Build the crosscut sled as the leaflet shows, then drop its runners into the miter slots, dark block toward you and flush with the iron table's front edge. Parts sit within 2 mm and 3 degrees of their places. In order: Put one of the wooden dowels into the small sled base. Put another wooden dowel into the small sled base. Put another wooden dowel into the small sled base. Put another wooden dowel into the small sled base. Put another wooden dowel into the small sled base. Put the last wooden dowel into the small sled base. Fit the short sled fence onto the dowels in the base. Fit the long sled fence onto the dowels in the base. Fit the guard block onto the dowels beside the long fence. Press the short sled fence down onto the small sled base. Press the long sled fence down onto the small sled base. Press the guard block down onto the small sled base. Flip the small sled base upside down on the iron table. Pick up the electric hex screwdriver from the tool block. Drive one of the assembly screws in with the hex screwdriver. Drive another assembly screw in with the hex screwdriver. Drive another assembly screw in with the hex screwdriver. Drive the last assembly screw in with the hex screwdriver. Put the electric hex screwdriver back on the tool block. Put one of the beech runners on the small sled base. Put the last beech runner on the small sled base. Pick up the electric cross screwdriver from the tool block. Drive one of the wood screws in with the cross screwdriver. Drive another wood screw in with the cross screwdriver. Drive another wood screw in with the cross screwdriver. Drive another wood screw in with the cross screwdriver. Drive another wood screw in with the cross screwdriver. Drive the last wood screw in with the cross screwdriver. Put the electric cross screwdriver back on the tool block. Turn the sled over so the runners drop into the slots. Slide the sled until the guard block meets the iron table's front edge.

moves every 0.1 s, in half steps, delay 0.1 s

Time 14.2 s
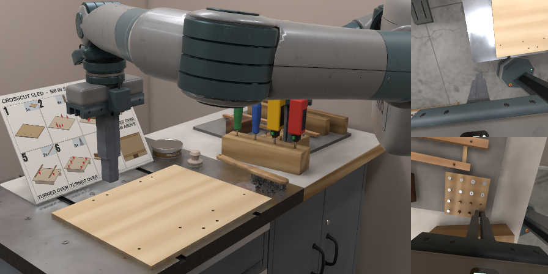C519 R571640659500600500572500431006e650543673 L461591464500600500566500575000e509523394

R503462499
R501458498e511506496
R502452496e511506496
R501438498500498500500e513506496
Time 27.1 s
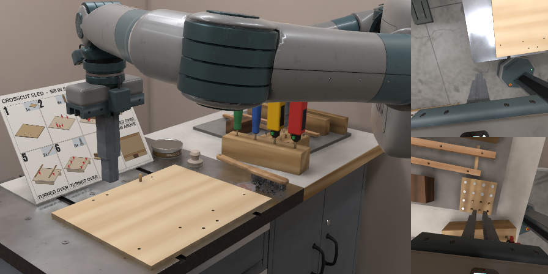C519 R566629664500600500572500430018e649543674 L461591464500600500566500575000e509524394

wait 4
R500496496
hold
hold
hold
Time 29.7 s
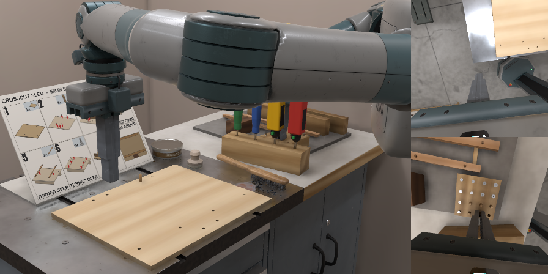C519 R566640664500600500572500430006e645543675 L461591464500600500566500575000e509524394

R501486498
R501472498
R501462498
R504458497
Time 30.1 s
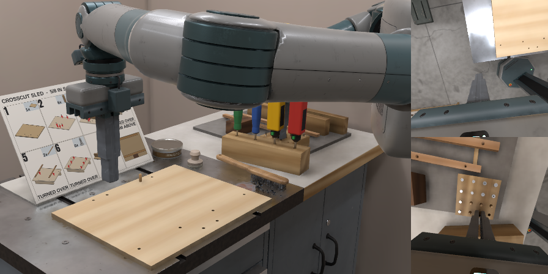C519 R565639664500600500572500431006e645543675 L461591464500600500566500575000e509524394

R502450496e511506496
R502436496501496498500
R501402498500486500500
R501370498500476500500
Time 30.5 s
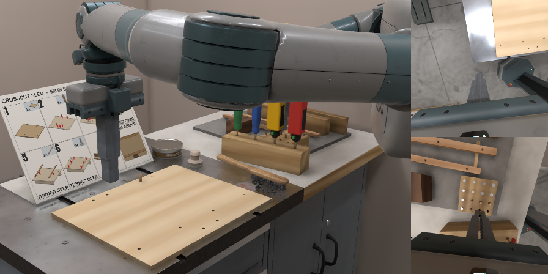C519 R565630664500600500572500431006e648543674 L461591464500600500566500575000e509524394

R497348496500470500500e503504499
R492344489501468498500
R465362471501466498500
R435390452501462498500
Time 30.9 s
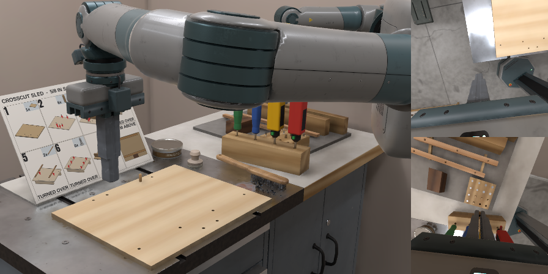C519 R565607663499600500582501443006e650544673 L461591464500600500566500575000e509524394

R404432429501458498500
R383466417499456497500
R374488408498458499500
R371496404499462502500
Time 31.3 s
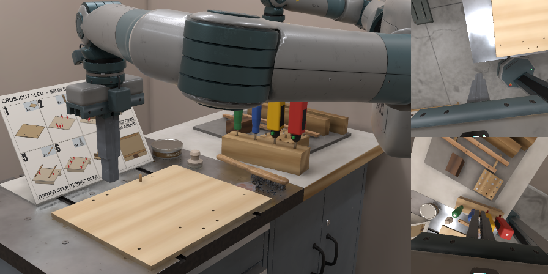C519 R551592654500600501593500464006e631539678 L461591464500600500566500575000e509524394

R371498404499464502500
R371498404499466502500e332472483
R371498404499466502500e336468471
R371496406501466503500e340474462
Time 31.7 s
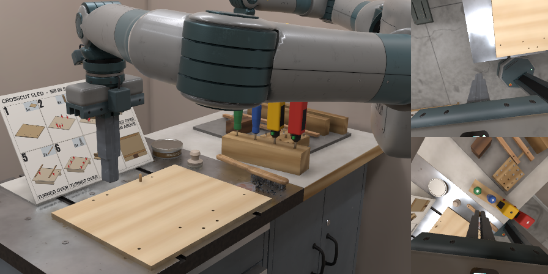C519 R528592637501600500599499486006e602534678 L461591464500600500566500575000e509524394

R371496406501466503500e342478449
R371496406499466502500
R372500407499466502500
R372498407498466504500
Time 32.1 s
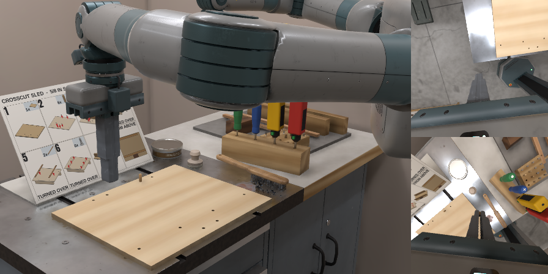C519 R505592621501600500600499507006e574529670 L461591464500600500566500575000e509524394

R372500407500462504500
R372504407500460504500
R373520409501460503500
R378542414501464503500
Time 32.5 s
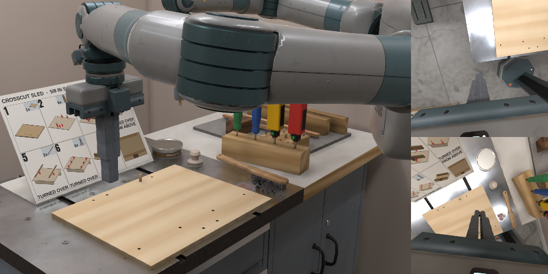C519 R483592605501600500596499529006e551528656 L461591464500600500566500575000e509524394

R386568420501466503500e397530397
R396590427501468503500
R404604434500468504500
R409610436500468504500
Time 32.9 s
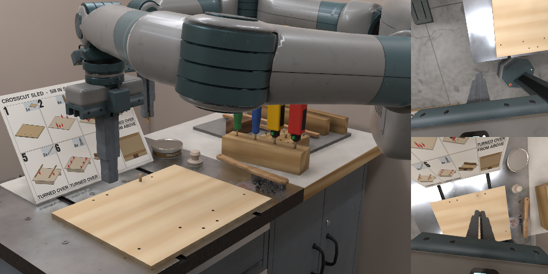C519 R462602590502600500587499548006e532532638 L461591464500600500566500575000e509524394

R411612437498466504500
R412612440501468503500
R426604452501472503500
R445592463501480503500
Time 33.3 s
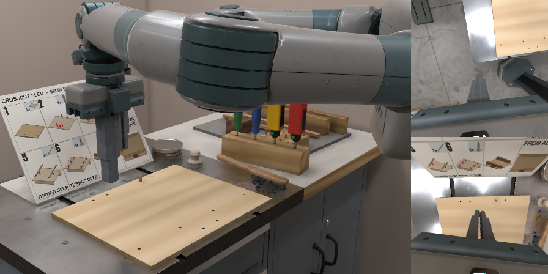C519 R446622578502600499576499565006e520544619 L461591464500600500566500575000e509524393

R471574483500488504500
R488558496
R499534506
hold
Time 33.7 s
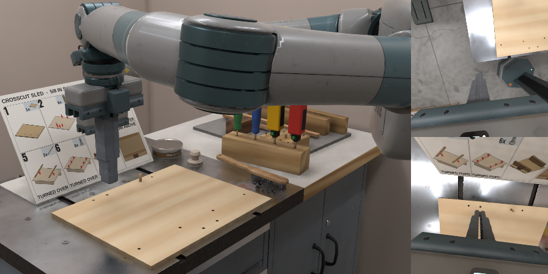C519 R438636573501600500570500572006e516553607 L461591464500600500566500575000e509524393

R503502504
hold
hold
hold
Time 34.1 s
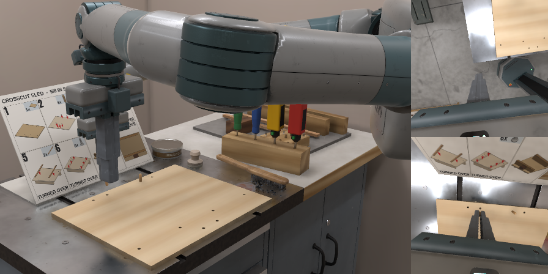C519 R438638573500600500570500572006e516554606 L461591464500600500566500575000e509524393

L504498502
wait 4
R505498503
hold
hold
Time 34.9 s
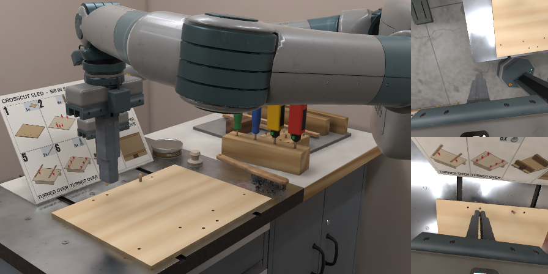C519 R438638573500600500570500572006e516554607 L461591464500600500566500575000e509524393

R505498503
hold
hold
hold
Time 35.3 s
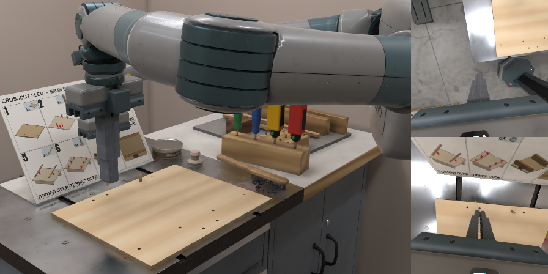C519 R439638574500600500570500572006e516554607 L461591464500600500566500575000e509524393

R500516504
R496532507
R497540505
R498532504
R501526503
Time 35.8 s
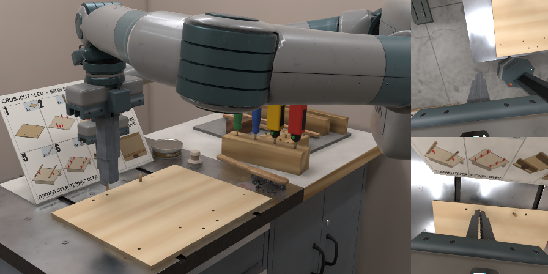C519 R438643574500600500570500572006e516556605 L461591464500600500566500575000e509524393

R504520502
R504516502
R504512502
R501512503
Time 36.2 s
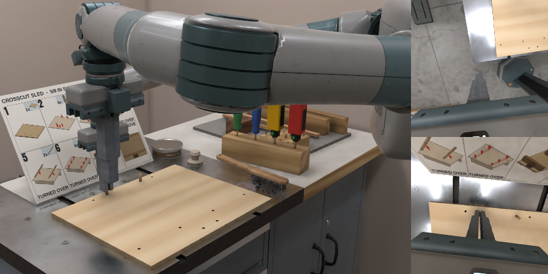C519 R438646574500600500570500572006e516559604 L461591464500600500566500575000e509524393

hold
hold
hold
R504502502
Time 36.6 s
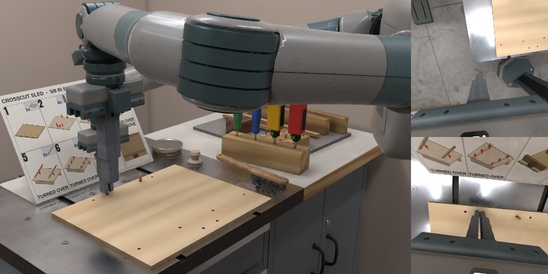C519 R438647574500600500570500572006e516559603 L461591464500600500566500575000e509524394

R504498502502500501514
R504496502502500501512
hold
hold
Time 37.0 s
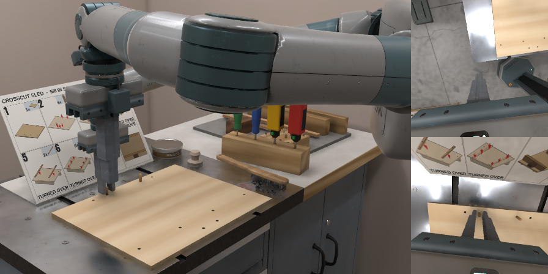C519 R437648575500600500570500572018e516559604 L461592464500600500566500575000e509524394

R504494500
R504488500
R504480502
R502474501
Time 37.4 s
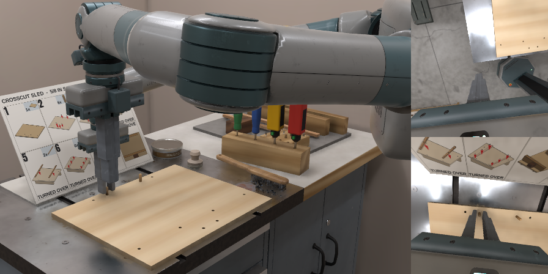C519 R438647574500600500570500572018e516559604 L461591464500600500566500575000e509524393

R504470502
R507460504
R517446511500502500500
R539424529498514499500
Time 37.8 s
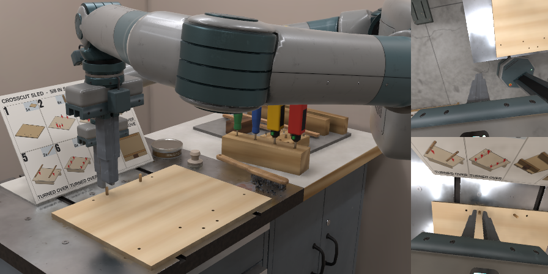C519 R438642574500600500570500572018e516556605 L461591464500600500566500575000e509524393

R563406548498526499500
R582394564498536499500
R590388570500538500500
R593388569500538500500
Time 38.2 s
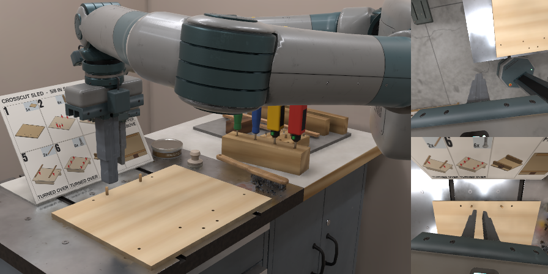C519 R446628581499600500578500563018e521547621 L461591464500600500566500575000e509524393

R593388569499538497500
R593390569499538497500
R596394571499536497500e573440582
R604410577499536497500
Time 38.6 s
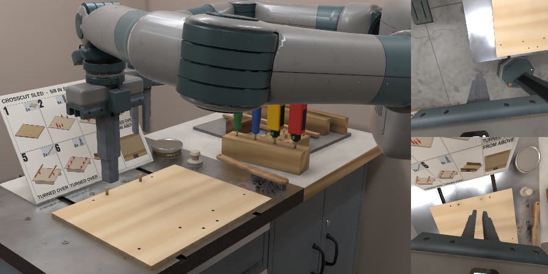C519 R461609593499600500590501543018e534537640 L461591464500600500566500575000e509524393

R614430584499538497500
R622456591499542497500
R625476594499542497500
R628490598499542497500
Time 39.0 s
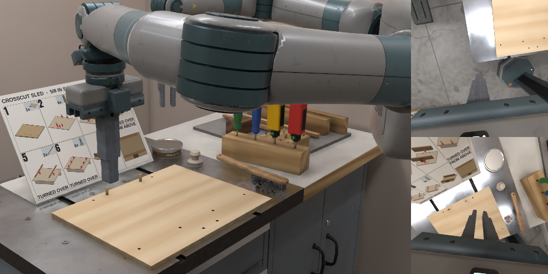C519 R480595607498600500598502522018e551529656 L461591464500600500566500575000e509524393

R628496598499540497500
R629498596499538497500
R629500594499538497500
R629500596499538497500
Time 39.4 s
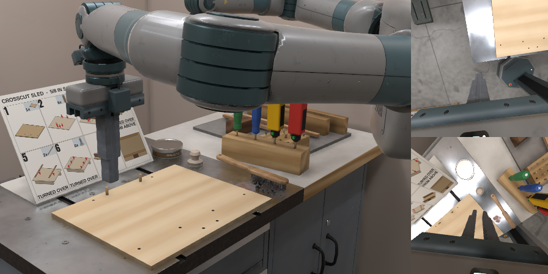C519 R501594624499600500600501498018e574531670 L461591464500600500566500575000e509524393

R627500595499538497500
R627498595501538498500
R628500593501540498500
R624508592501544498500
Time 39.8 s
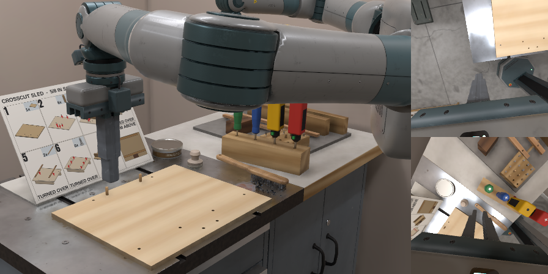C519 R523594640499600500597501475018e600534677 L461591464500600500566500575000e509524394

R621520588499548497500
R613546582499544497500
R603572576501536498500
R590598566501532498500
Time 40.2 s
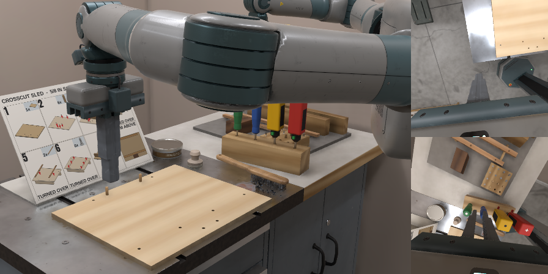C519 R543598656499600499587500450018e626539678 L461591464500600500566500575000e509524394

R577612557501532498500e580516484 Le496502503
R561610544501528498500
R543598531502522501500
R526578515502512501500
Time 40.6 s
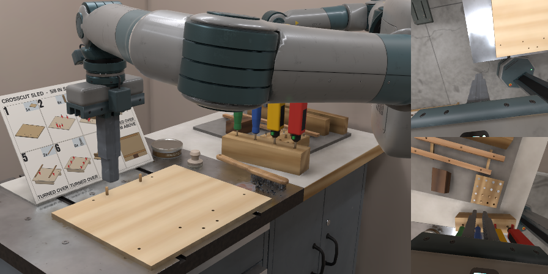C519 R557616667500600499576499435018e642541676 L461591464500600500566500575000e509524394

R513558505
R504532500
hold
hold
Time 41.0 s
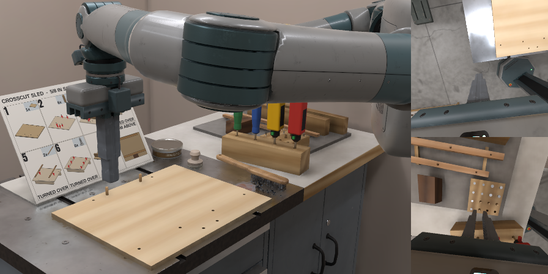C519 R561628669500600500572500431018e643542675 L461591464500600500566500575000e509525394

hold
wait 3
R500496496
R498496495
hold
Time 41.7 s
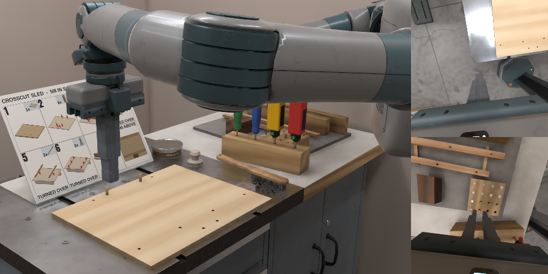C519 R560629669500600500572500431018e643542675 L461591464500600500566500575000e509525394

hold
hold
R502524496
R501550498
R501564498
